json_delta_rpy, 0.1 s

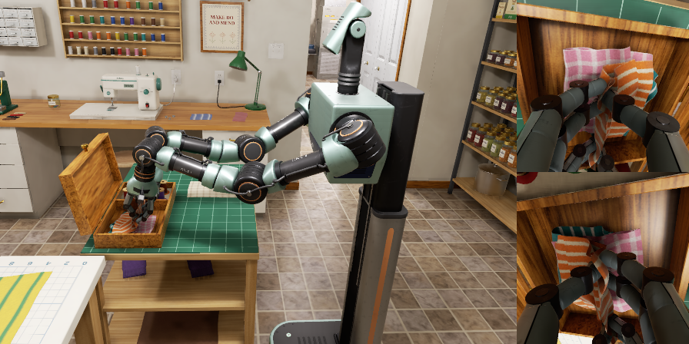R 695 -44 927, 23 11 -97, -97 10 -22, 0, tips 0 -8 146, 12 5 148, -12 3 147. L 694 51 932, 22 -10 -97, 97 9 21, 0, tips 0 7 146, 12 -4 147, -12 -4 148. Base. Camera 410 1192 1582, -7 -92 -40, -100 7 3

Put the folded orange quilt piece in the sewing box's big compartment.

{"right": {"position": {"x": -2.9, "y": 0.4, "z": -4.8}, "rotation": {"roll": -0.1, "pitch": 0.8, "yaw": -0.3}}, "left": {"position": {"x": -2.7, "y": 0.0, "z": -5.2}, "rotation": {"roll": 0.3, "pitch": 0.8, "yaw": 0.0}}}
